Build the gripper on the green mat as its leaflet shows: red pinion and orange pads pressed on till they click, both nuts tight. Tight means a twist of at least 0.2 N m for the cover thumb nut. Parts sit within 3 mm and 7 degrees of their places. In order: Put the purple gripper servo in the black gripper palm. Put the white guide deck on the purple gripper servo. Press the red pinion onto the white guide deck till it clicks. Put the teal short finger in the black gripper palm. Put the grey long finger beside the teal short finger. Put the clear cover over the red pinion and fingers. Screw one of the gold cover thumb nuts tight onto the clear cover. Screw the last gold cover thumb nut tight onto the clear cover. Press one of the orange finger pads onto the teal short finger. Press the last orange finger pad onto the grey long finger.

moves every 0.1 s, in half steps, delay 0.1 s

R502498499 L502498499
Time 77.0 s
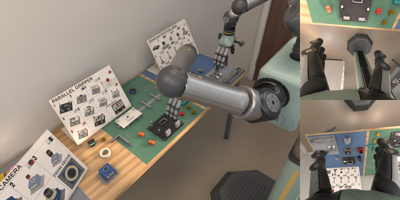C543 R596702543501600500431500428126t500425645i523574647m500574647r477574647e666609557 L525713462500600501569499572126t500576645i523426647m500426647r477426647e513619392

R502492499 L502492499
R502480499e497482499 L502480499e499482503
R502466499e497466502 L502466499e498466504
R503460498e495460503 L503460498e499458505
R503468498e497468502 L503468498e499466505
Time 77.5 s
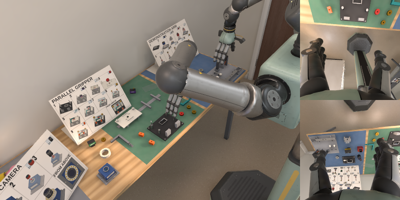C543 R596695543501600500431500428126t500425645i523574647m500574647r477574647e666603557 L525707462500600501569499572126t500576645i523426647m500426647r477426647e513613392

R502484499e496484500 L502482499e499484505
hold
R502498499
hold
hold
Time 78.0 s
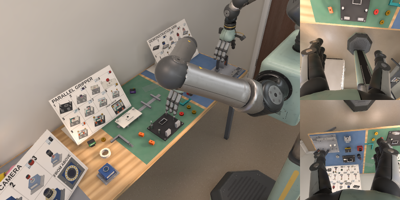C543 R595694543501600499431500428126t500425645i523574647m500574647r477574647e666601557 L525705463500600501569499572126t500576645i523426647m500426647r477426647e513611392

L503498498
B504498500
B511493500
B520487500
B529482500
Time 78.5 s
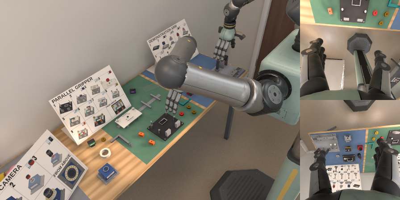C543 R594693547501600500431501428126t500425645i523574647m500574647r477574647e665601562 L524705466500600501569499572126t500576645i523426647m500426647r477426647e512611397

B536478500
B542474501
B548471501
B550470500
B552468500
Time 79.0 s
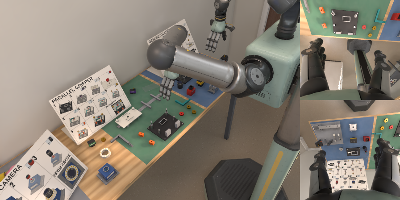C543 R587694576501600500431500428126t500425645i523574647m500574647r477574647e657601589 L516705495500600501569499572126t500576645i523426647m500426647r477426647e505611424

B553468501
B551469501
B547471500
B543473500
B536478500
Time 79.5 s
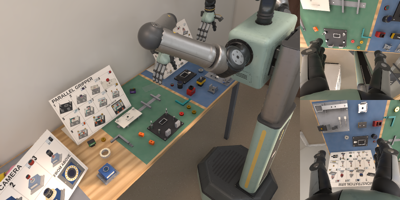C543 R579694607501600499431500428126t500425645i523574647m500574647r477574647e649601620 L508705526500600500569499572126t500576645i523426647m500426647r477426647e497611454

B529482500
B521487500
B512493500
hold
hold
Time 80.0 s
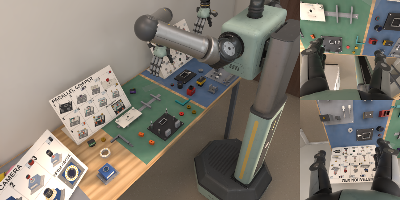C543 R576694618501600499431500428126t500425645i523574647m500574647r477574647e647601631 L506705537500600500569500572126t500576645i523426647m500426647r477426647e494611465

hold
hold
hold
hold
hold
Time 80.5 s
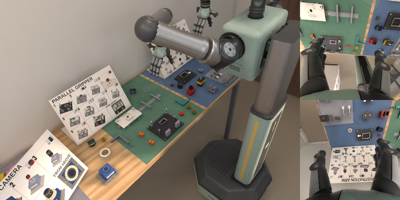C543 R576694617501600500431500428126t500425645i523574647m500574647r477574647e646601631 L505705536500600501569499572126t500576645i523426647m500426647r477426647e494611465

hold
hold
hold
L490510506498496501500
L477524516498490501500t500498500i500502500m500502500r500502500
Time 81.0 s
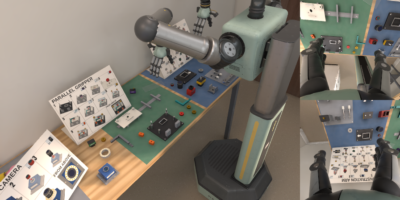C543 R576693617501600500431500428126t500425645i523574647m500574647r477574647e646601631 L505705536500600501569499573126t500576645i523426647m500426647r477426647e494611465

L461540528500484500500t500495500i500505500m500505500r500505500
L447554536500478500500t500492500i500508500m500508500r500508500
L436564541500474500500t500490500i500510500m500510500r500510500
L432568546501472502500t500490500i500510500m500510500r500510500
L430570547501470502500t500491500i500510500m500510500r500510500e480558556
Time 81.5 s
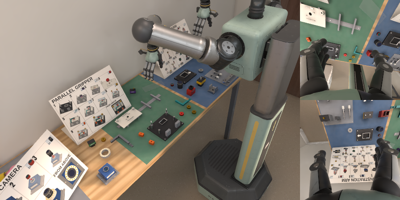C543 R576694617501600500431500428126t500425645i523574647m500574647r477574647e646601631 L489721547501600500551500586109t500565645i523438647m500438647r477438647e489620479

L432570546501470502500t500493500i500511500m500511500r500511500
L432570546501472502500t500494500i500511500m500511500r500511500
L432566546502472503500t500494500i500511500m500511500r500511500e493564562
L430570547502470503500t500493500i500511500m500511500r500511500e496574563
L433568545501472502500t500492499i500511500m500511500r500511500
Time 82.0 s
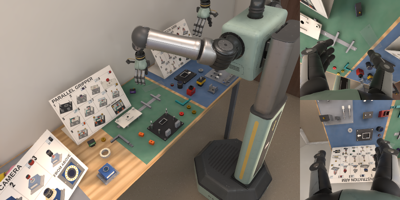C543 R576693617501600500431500428126t500425645i523574647m500574647r477574647e646601631 L471739559501600499528500596086t500556646i523453647m500453647r477453647e486633492

L435564544501474502500t500491499i500512500m500512500r500512500
L440558540501476502500t500490500i500512500m500512500r500512500
L454544532502480503500t500490500i500512500m500512500r500512500
L468532524502486503500t500490500i500511500m500511500r500511500
L480520514501490502500t500490500i500506500m500506500r500506500
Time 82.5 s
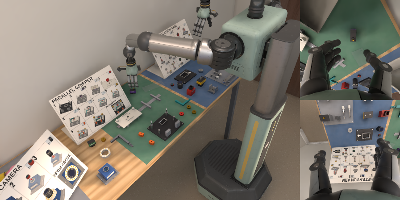C543 R576694617501600500431500428126t500425645i523574647m500574647r477574647e646601631 L454756570500600500505500600054t500543645i523471647m500471647r477472647e491651512

L490510506t500490500i500505500m500505500r500505500
L497502502501498502500t500489500
Lt500488500
Lt500492498i500505499m500505499r500505499
Lt500499500i500500499m500500499r500500499
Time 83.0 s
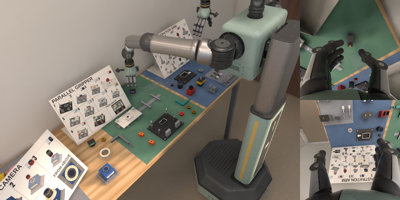C543 R576693617501600500431500428126t500425645i523574647m500574647r477574647e647601631 L453757571500600500503500600034t500528645i523477647m500477647r477477647e492653514

Lt500498500i500499500m500499500r500499500
Lt500498500
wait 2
Lt500499500
hold
L502498496
hold
L502496496
hold
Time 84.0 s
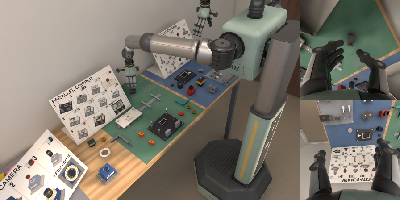C543 R576694617501600500431500428126t500425645i523574647m500574647r477574647e646601631 L453757571500600500503500600032t500526645i523476647m500476647r477476647e492653514

hold
hold
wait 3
L495514499
L488530500500498500500
L491538501
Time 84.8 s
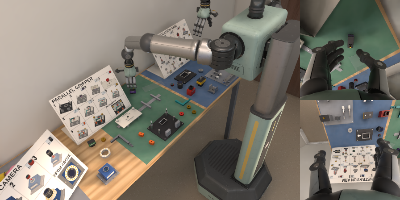C543 R576693617501600500431500428126t500425645i523574647m500574647r477574647e646601631 L451760571500600500502500600032t500526645i523476647m500476647r477476647e493656516

L493538500e516548527
L499536498e518550522
L501528497
L502520496
L502512496
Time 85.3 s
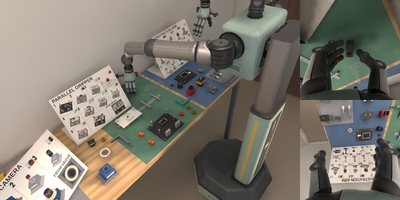C543 R576693617501600500431500428126t500425645i523574647m500574647r477574647e646601631 L450769571500600500502500600032t500526645i523476647m500476647r477476647e496665520

L503504498
hold
L503498498t500499500i500502500m500502500r500502500
Lt500496500i500505500m500505500r500505500
Li500505500m500505500r500505500
Lt500496500i500505500m500505500r500505500
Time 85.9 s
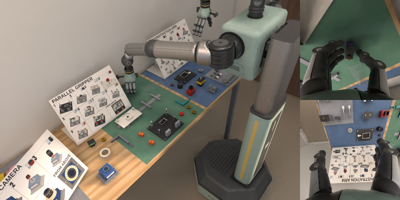C543 R576694617501600500431500428126t500425645i523574647m500574647r477574647e646601631 L450770571500600500502500600029t500525645i523478647m500478647r477478647e496666520

Lt500496500i500505500m500505500r500505500
Lt500496500
Lt500499500i500501500m500501500r500501500
Lt500494498i500503499m500504499r500503499
Lt500488496i500506498m500507498r500507498
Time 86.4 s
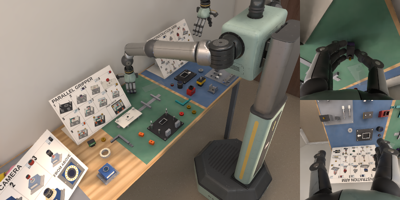C543 R576693617501600500431500428126t500425645i523574647m500574647r477574647e646601631 L450770571500600500502500600019t500520645i523484647m500484647r477484647e496666520

Lt500485494i500508497m500509497r500508497
Lt500487495m500508497
Lt500489496i500507498
Lt500490496i500506498r500506498
Lt500491497m500507498
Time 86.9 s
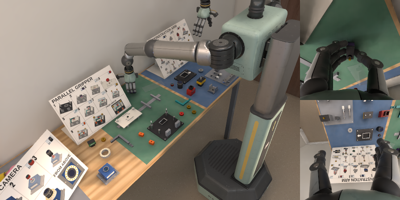C543 R576694617501600500431500428126t500425645i523574647m500574647r477574647e646601631 L450770571500600500502500600015t500518644i523486646m500485647r477486646e496666520

Li500505499r500505499
L502494496t500492497m500506498
L504476495
L504452495500498500500t500493497i500504498r500504498
L505420492500492500500t500493498m500505498
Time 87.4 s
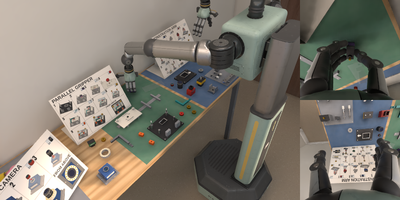C543 R576694617501600499431500428126t500425645i523574647m500574647r477574647e646601631 L450765571500600500501500600016t500518644i523486647m500485647r477486647e494662518

L507396489500488500500t500494499i500503499r500503499
L511384484500480500500t500493498
L517396478499470498500t500492497
L526440461499448498500
L535488449500426500500t500493498m500504499e479490433
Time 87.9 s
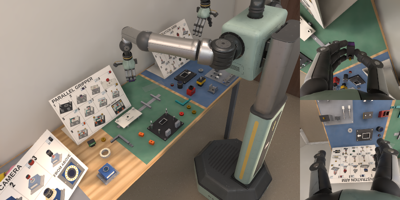C543 R576693617501600499431500428126t500425645i523574647m500574647r477574647e646601631 L453741568499600500481500598016t500518645i523486646m500485647r477485646e489647508

L539512441500414500500t500494498e480500432
L539514441500412500500e486500441
L539514441500414500500t500495498i500503499e488504442
L540516443500414500500r500503499e490512441
L540514443500414500500e494504448
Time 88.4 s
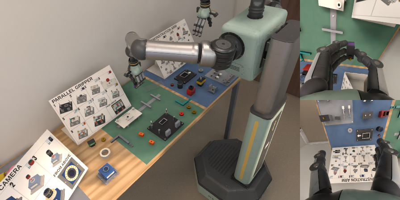C543 R576694617501600499431500428126t500425645i523574647m500574647r477574647e646601631 L463744552499600500416500554016t500519645i523486647m500485647r477485647e484646488

L539514444499416498500i500502499e496506451
L539514444500414500500e498516445
L540514443500414500500e499522440
L540514443500414500500t500494498i500503499e502520445
L539514444500414500500e503514447
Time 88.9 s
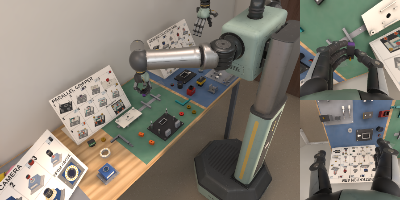C543 R576693617501600500431500428126t500425645i523574647m500574647r477574647e646601631 L475749535500600500406500467016t500519644i523486646m500485647r477485647e483650467

L540514443500414500500
L540516443500414500500
L539514444500414500500
L539514444499416498500
L540514443499414498500
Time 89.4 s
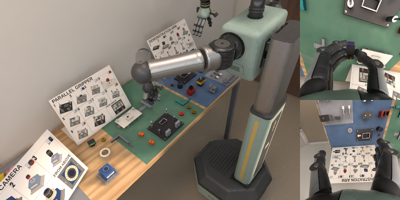C543 R576693617501600500431500428126t500425645i523574647m500574647r477574647e646601631 L485753519500600500460500408016t500519644i523486646m500485647r477485647e486655451

L539514444500414500500e515504451
L539514444498414501500
L540512446498414501500
L540514446500416500500
L536512451500424500500
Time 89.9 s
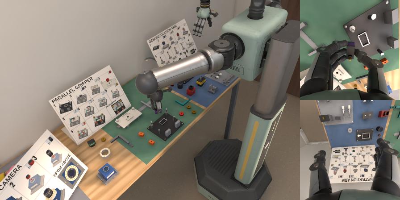C543 R576693617501600500431500428126t500425645i523574647m500574647r477574647e646601631 L494757505500600500532500405016t500519644i523486646m500485647r477485647e490656440

L529510459500436500500
L523508468498452501500
L514504480498470501500
L510500489500484500500
hold
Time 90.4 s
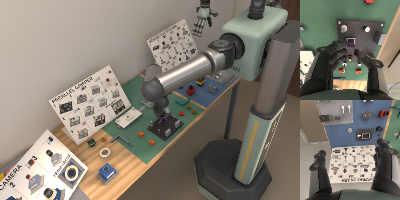C543 R576693617501600500431500428126t500425645i523574647m500574647r477574647e646601631 L500760496500600500572500430016t500519644i523486646m500485647r477485647e495658431

L503498498500498500500
hold
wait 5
L503498501
L502498503
hold
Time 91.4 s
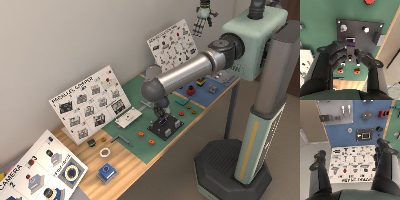C543 R576693617501600500431500428126t500425645i523574647m500574647r477574647e646601631 L501760496501600500573500432016t500519644i523486646m500485647r477485647e496658430

hold
hold
L502514499502504503500
L499528498504508507500
L499530498503506505500
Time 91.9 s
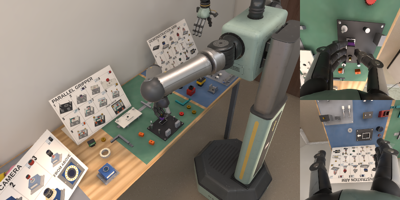C543 R576693617501600500431500428126t500425645i523574647m500574647r477574647e646601631 L500762497500600501572501431016t500519644i523486646m500485647r477485647e496658430

L502526499
L503520501501502502500
L503514501
hold
hold
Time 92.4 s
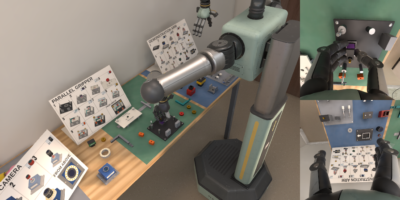C543 R576693617501600500431500428126t500425645i523574647m500574647r477574647e646601631 L500769496497600502570503428016t500518644i523488646m500485647r477486646e495660431

hold
L501500502t500497499m500502499r500501500
Lt500499500m500501500r500500501
Lt500501500i500499500m500499500r500499500
Lm500499500
Lt500501500i500498500m500499500r500499499
Lt500501500i500498500m500498500r500498500
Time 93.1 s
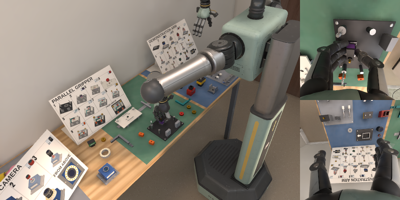C543 R576694617501600500431500428126t500425645i523574647m500574647r477574647e646601631 L500769496497600502570504428019t500520645i523488646m500484647r477485647e495660431

Lt500504500i500495500m500496500r500496500
Lm500496500r500496500
hold
Lt500501500i500496501m500497500r500497500
L497494502499500498500i500496501
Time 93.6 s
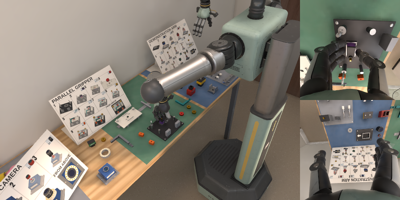C543 R576693617501600500431500428126t500425645i523574647m500574647r477574647e646601631 L500769496497600502570504428027t500524645i523482646m500479647r477480646e495660431

L486486504497500495500r500498500
L467470508497498495500t500503500i500495500m500497500r500496500
L443454513t500507500i500492500m500494500r500493500e493482511
L416450520498498501500t500508499i500489500m500491500r500490500e488480519
L401458525498498501500t500510499i500488500m500489500r500489500e484486528
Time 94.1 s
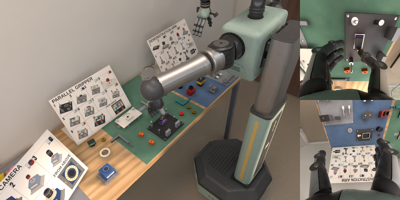C543 R576693617501600500431500428126t500425645i523574647m500574647r477574647e646601631 L487760499500600500571500429041t500531645i523473646m500473647r477473647e494657433

L396476525500498500500t500511500i500488500m500488500r500488500e480492537
L392494523500498500500t500511500i500488500m500488500r500488500e476494549
L397506522500498500500t500510500i500488500m500488500r500488500
L404512523t500511500i500488500m500488500r500488500
L418514519499498503500t500512500i500489500m500488500r500488500
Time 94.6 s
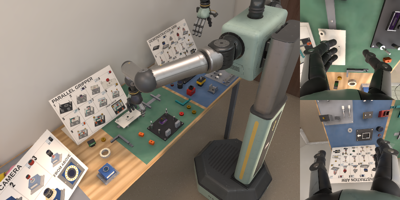C543 R576693617501600500431500428126t500425645i523574647m500574647r477574647e646601631 L458759505501600500572499430073t500546645i523455647m500455647r477455647e488656446

L437512515t500511500i500490500m500490500r500490500
L458506509501498502500
L479502503m500497499
L491500501
hold
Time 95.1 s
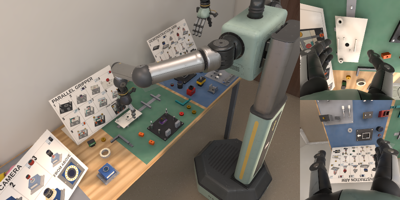C543 R576693617501600500431500428126t500425645i523574647m500574647r477574647e646601631 L447761508501600500573500431093t500556645i523446647m500446647r477446647e486658453

hold
hold
L503498501
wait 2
L503516501
L504536502498500501500
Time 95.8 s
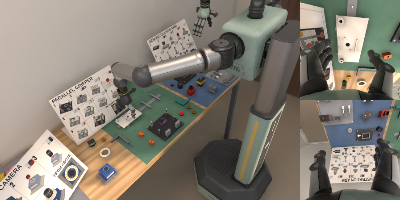C543 R576693617501600500431500428126t500425645i523574647m500574647r477574647e646601631 L447762508500600500573500431093t500556645i523445647m500445646r477446647e486658454

L504540502
L503534501
L502524499
L503514498
L504506500
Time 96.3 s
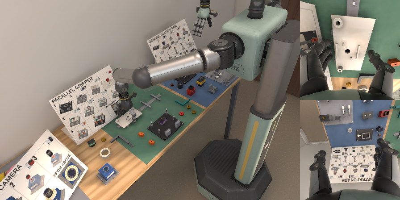C543 R576694617501600500431500428126t500425645i523574647m500574647r477574647e646601631 L447772508500600500573500431093t500556645i523445647m500445646r477446647e485662457

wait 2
Lt500496500i500501500m500502500r500501500
Lt500492500i500505500m500506500r500505500
L502498499t500494500i500508500r500508500
Lt500497500i500505500m500506500r500504500
Li500505500m500506500r500505500
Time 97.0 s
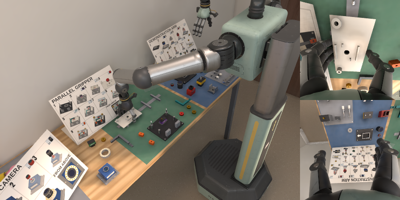C543 R576693617501600500431500428126t500425645i523574647m500574647r477574647e646601631 L447772508500600500573500431083t500551645i523451647m500451646r477451647e485663457

Lt500503500i500501500m500501500r500501500
Lt500488500i500507500m500506500r500507500
Lt500472498i500514500m500513500r500514500
Lt500462494i500519499m500518499r500519499
Lt500465494
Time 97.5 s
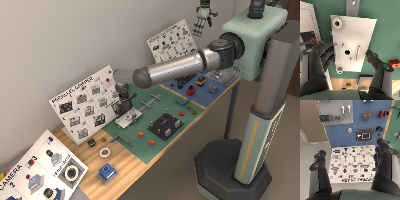C543 R576693617501600500431500428126t500425645i523574647m500574647r477574647e646601631 L447772508500600500573500431078t500549645i523454647m500454646r477454647e485663457

Lt500464493i500521498m500520499r500521498
Lt500467494i500519498m500518499r500519498
Lt500470495i500518498m500517499r500518498
L504494500t500473496i500516499m500515499r500516499
L510480497t500475497i500515499r500515499e500486496
L520464495t500476497i500514499m500514499r500514499
L548456487m500513499
L578452479t500477498i500513499r500513499
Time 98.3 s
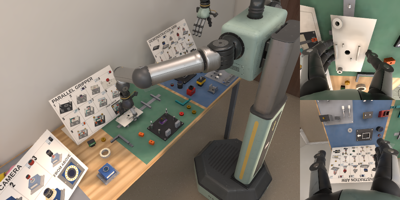C543 R575693617501600500431500428126t500425645i523574647m500574647r477574647e646601631 L452766507500600500573500431078t500550645i523454647m500454646r477454647e486659451

L595448471
L601448470t500478498m500512499
L605458469
L608472470i500512499r500512499
L605484472t500478498
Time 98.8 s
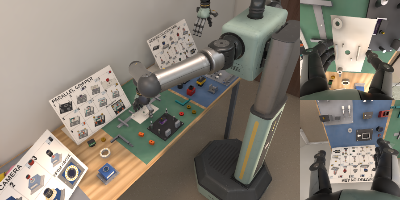C543 R576693617501600500431500428126t500425645i523574647m500574647r477574647e646601631 L477755499499600500573501431079t500550645i523454647m500454646r477454647e493656435

L597492472t500479498
L579496476m500511500
L558496484
L538496489
L522498494
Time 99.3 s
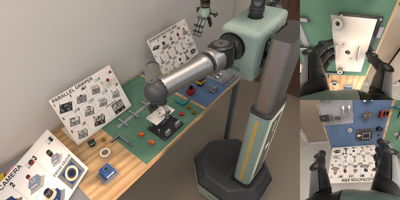C543 R576693617501600500431500428126t500425645i523574647m500574647r477574647e646601631 L498754493499600500573500431079t500550645i523454647m500454646r477454647e498656426

Lt500480499i500511500m500510500r500510500
hold
hold
Lt500479498r500511499
hold
Lt500478498i500512499m500511499r500512499
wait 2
L503512501t500479499
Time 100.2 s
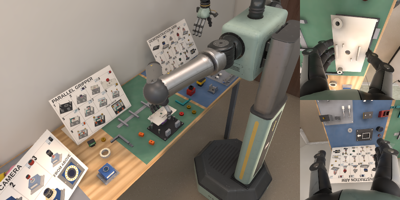C543 R576693617501600500431500428126t500425645i523574647m500574647r477574647e646601631 L499754493500600499573500431079t500550645i523454647m500454646r477454647e499656425

L501526502
L500526500
L502516499
Lt500480499i500510500m500510500r500510500
Lm500509500
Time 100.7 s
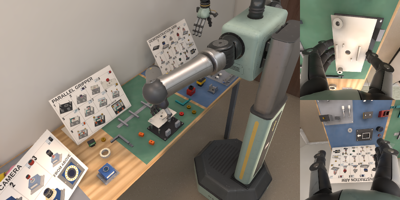C543 R576693617501600500431500428126t500425645i523574647m500574647r477574647e646601631 L499760493500600499573500431079t500551645i523454647m500454646r477454646e498658427

hold
L503498501m500510500
Lt500479499i500511500r500511500
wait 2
L503504501t500478498i500512499m500511499
L503512501t500477498r500512499e492496507
L500512500
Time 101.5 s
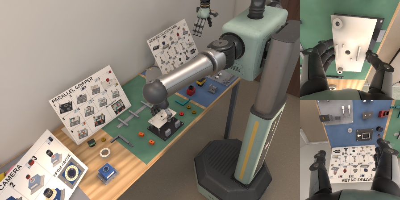C543 R576693617501600500431500428126t500425645i523574647m500574647r477574647e646601631 L500761493500600499573500432079t500550645i523454647m500454646r477454647e497658428

L501508502t500478498
L503504501m500510500r500511500
Lt500479499i500510500m500509500r500510500
Lt500480499i500509500r500509500
Lt500481499m500508500
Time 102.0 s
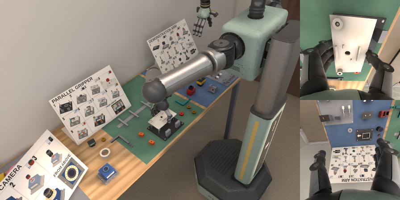C543 R576693617501600500431500428126t500425645i523574647m500574647r477574647e646601631 L500763493500600499573499431073t500548645i523458647m500458646r477458647e497658428

Lt500489500i500501500m500501500r500502500
Lt500493500i500498500m500498500r500499500
Lt500496500i500497500m500497500r500497500
Lt500498500i500497500m500497500
Lt500499500i500498500m500499500r500498500
Li500501500m500501500r500501500
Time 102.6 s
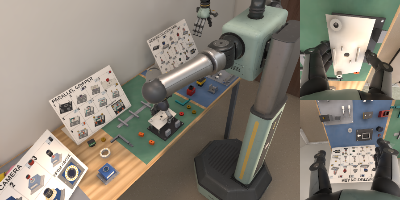C543 R576693617501600500431500428126t500425645i523574647m500574647r477574647e646601631 L500763493500600499573499431073t500549645i523459647m500458646r477458647e497658428

Lt500498500
Lt500499500i500501500m500501500r500501500
Li500499500m500499500r500499500
Lt500499500m500498500
Lt500501500i500496500m500496500r500496500
Lt500505500i500491500m500491500r500491500
Lt500509500i500487500m500488500r500488500
